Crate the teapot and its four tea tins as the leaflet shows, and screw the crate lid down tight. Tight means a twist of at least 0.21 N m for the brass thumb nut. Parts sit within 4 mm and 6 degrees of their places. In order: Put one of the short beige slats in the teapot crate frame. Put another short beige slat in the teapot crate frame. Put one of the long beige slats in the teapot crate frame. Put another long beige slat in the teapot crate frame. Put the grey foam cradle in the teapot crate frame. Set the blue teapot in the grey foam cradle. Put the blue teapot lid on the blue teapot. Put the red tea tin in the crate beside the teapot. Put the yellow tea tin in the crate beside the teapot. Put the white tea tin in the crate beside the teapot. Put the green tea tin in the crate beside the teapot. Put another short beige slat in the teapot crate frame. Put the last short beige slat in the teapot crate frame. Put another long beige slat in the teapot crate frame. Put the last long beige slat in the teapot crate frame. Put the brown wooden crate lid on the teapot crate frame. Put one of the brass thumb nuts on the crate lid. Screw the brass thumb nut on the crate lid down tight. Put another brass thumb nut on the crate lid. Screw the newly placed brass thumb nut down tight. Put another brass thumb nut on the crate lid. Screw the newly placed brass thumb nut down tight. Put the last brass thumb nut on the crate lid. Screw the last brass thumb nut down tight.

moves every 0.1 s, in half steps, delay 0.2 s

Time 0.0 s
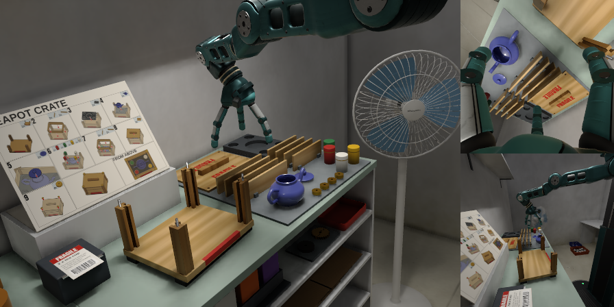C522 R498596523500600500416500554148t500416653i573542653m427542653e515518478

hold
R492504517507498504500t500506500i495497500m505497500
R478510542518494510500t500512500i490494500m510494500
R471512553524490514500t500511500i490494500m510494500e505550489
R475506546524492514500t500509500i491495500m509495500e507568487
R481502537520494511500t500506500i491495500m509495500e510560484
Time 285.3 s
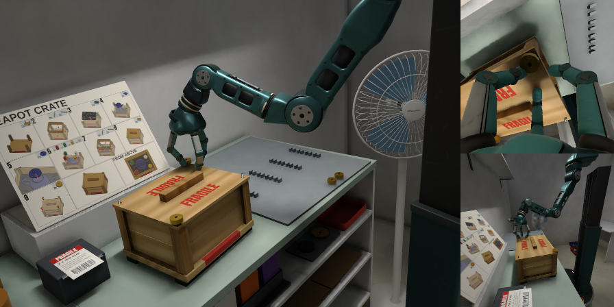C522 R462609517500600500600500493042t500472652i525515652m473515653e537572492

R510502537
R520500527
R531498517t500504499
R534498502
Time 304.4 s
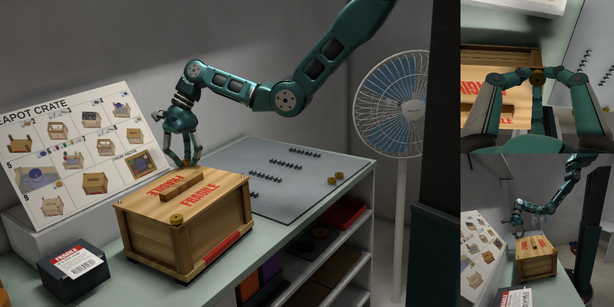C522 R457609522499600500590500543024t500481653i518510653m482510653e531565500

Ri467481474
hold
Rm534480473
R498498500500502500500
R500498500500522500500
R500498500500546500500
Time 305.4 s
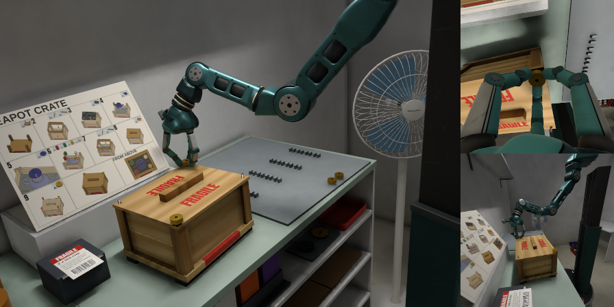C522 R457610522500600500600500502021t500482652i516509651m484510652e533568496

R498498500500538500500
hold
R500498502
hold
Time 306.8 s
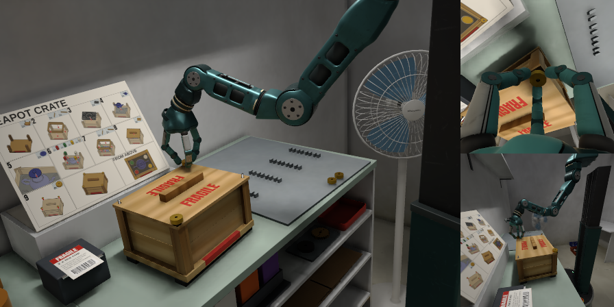C522 R457610522500600500598500480034t500476652i523513652m478513652e534569494

hold
hold
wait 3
R500500500500464500500
R500500500500428498500
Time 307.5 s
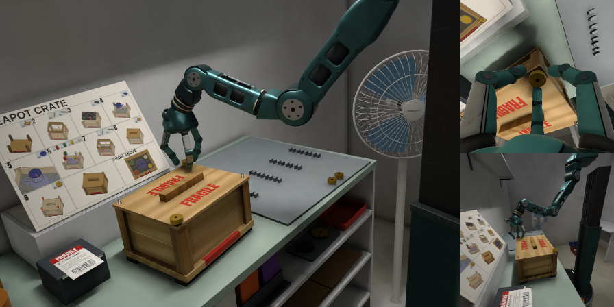C522 R457610522500600500598500480040t500472652i525514652m475514652e534569494

R500498502500412500500
R500500502500416500500
R500500502500446502500
hold
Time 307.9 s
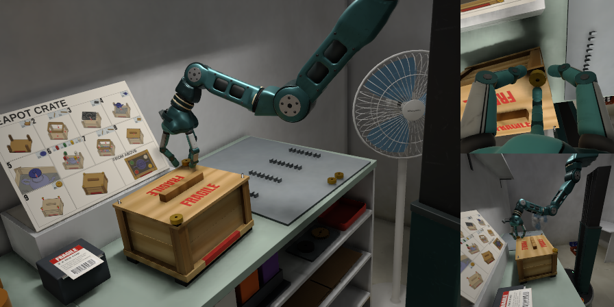C522 R457609522500600501596500529041t500472652i525514652m475514652e531566499

hold
hold
hold
Rt500502500i498499500m502499500
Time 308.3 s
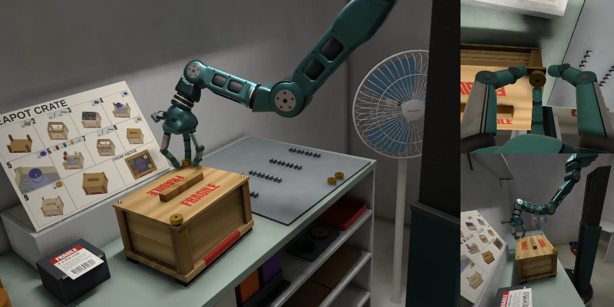C522 R457610522500600501590500544041t500472652i525514652m475514652e531565500

Rt500508500i493496500m506496500
Rt500511500i490494500m510494500
Rt500511500i490494500m510494500
Rt500503499i496498498m504498498
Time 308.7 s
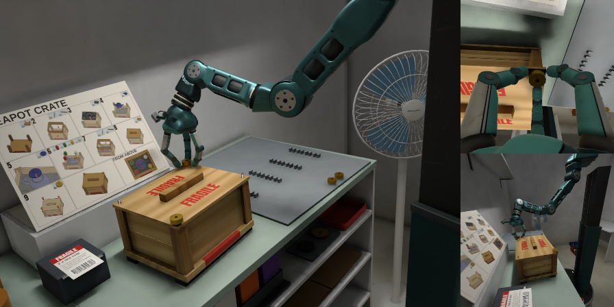C522 R457610522500600501590500543028t500478652i519511653m480512652e531565500

Rt500511494i486492491m514492491
Rt500521487i474485481m525485482
Rt500526484i469482476m530482477
hold
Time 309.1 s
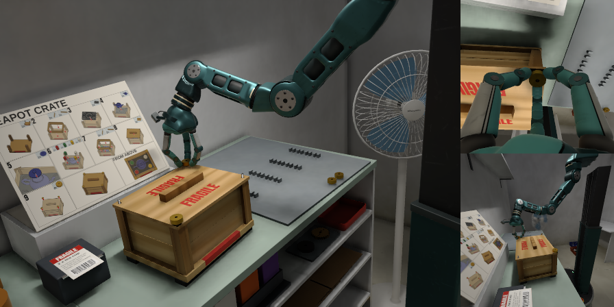C522 R457610522500600500590500543022t500481652i516509651m483510651e531565500

Rm530482477
Ri469482476m531482477
hold
R502496500500504500500
R502496500500524500500
R502496500500546500500
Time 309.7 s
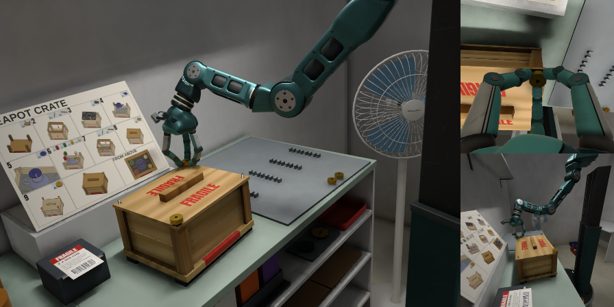C522 R457610522500600500591500541021t500482651i516509651m483510651e531565499

R502496500500556500500
R502496499500560500500
R503496497500562500500i471483478
R501496496500558500500
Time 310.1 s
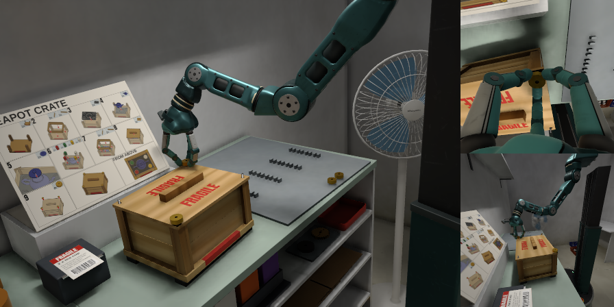C522 R457610522500600500600500508020t500483651i514508651m482510651e533568496

R501496494502538500500
hold
hold
hold
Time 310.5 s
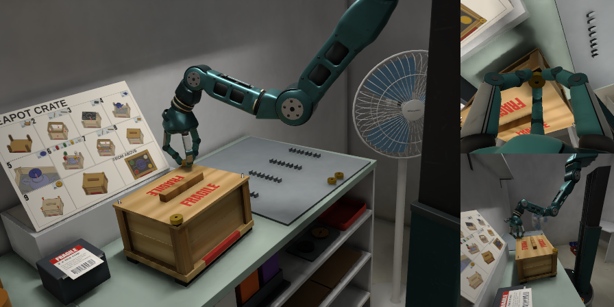C522 R457610523500600501598500482020t500483651i514508651m482511651e534569494

Rt500512494i484491491m518489490
Rt500501500i499500500m501500500
Rt500499500i501500500m499500500
Rt500499500i501501500m499500500
Rt500498499i501500499m499501499
Rt500498499i501500499m498501500
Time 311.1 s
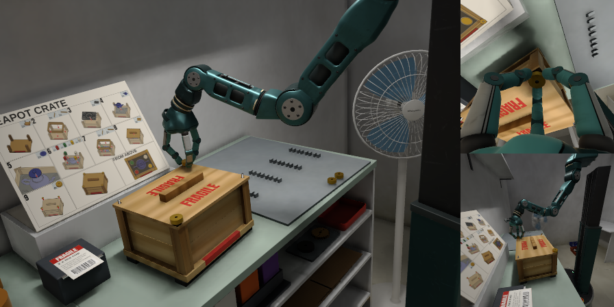C522 R457610522500600501598500481025t500481651i517510652m480512652e534569494

R500500498t500493500i506503499m496503500
Rt500493501i507504500
Ri507504501
Rt500497501i503502501
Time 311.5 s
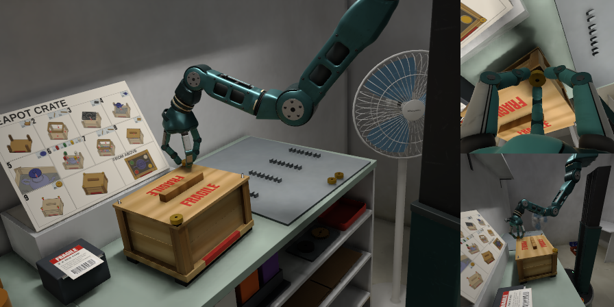C522 R457609522500600501598500481033t500476651i521512651m477513652e534569494

hold
Rm499500501
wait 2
R502478500t500501500i499499500m502499499
R507460506500502500500t500505499i494497498m507496497
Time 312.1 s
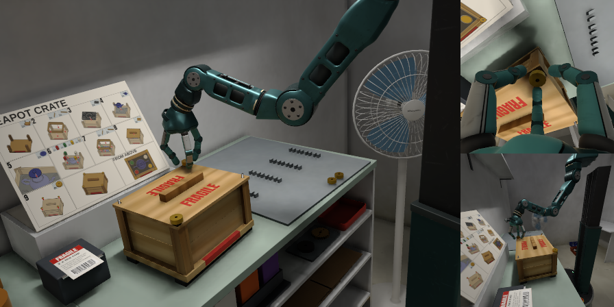C522 R457609522500600501598500481041t500472652i525515652m475515653e534569494

R535460533500508500500t500501500i499499500m502499499
R568480561498514500500t500499501i501500501m499501501
R591504575498518500500
R599522576500520500500
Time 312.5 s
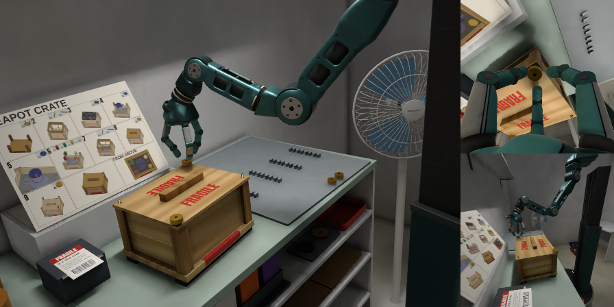C522 R462603526500600501597500477035t500474652i522513651m479512651e536570496

R605534570500522500500
R605538561500522498500
R609538554500520498500
R610538548500520498500
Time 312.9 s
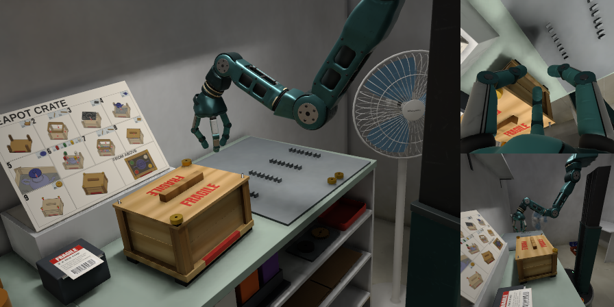C522 R483608541499600500593501463039t500472653i524514653m476514653e550577498

R614538541500522500500
R617538533500524500500
R621538526500524498500
R621538518500524498500
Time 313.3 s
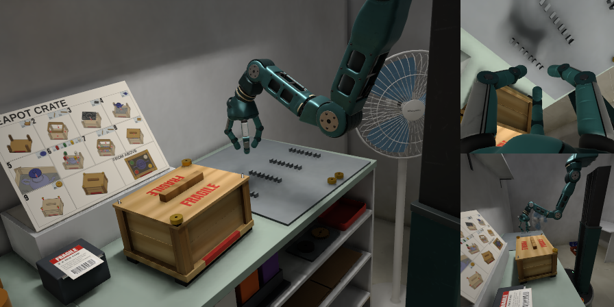C522 R510617552499600500585501447039t500472653i524514653m476514653e565582494

R619538507500524498500
R621540499500524498500
R622538489500526498500
R620538479500528498500
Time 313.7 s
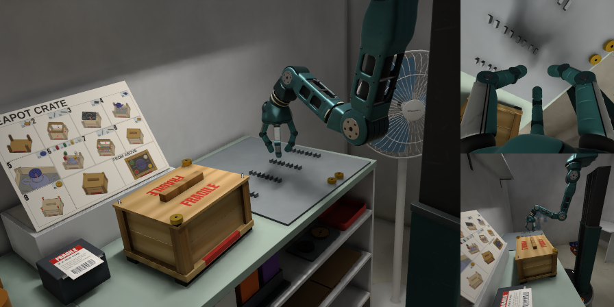C522 R532624554499600500575500434039t500472653i524514653m476514653e576586485

R616538469502528499500
R605540465500526498500
R572540472500518498500
R539536482500510498500
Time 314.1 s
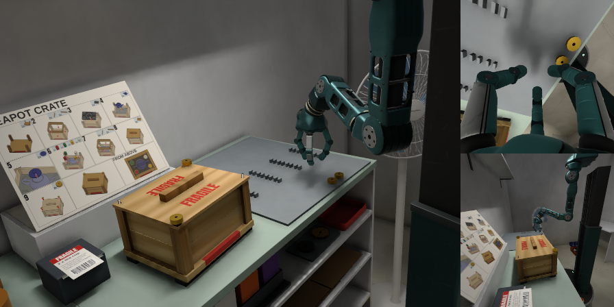C522 R557632549499600500561501421039t500472653i524514653m476514653e582587470

R514524493
hold
hold
hold
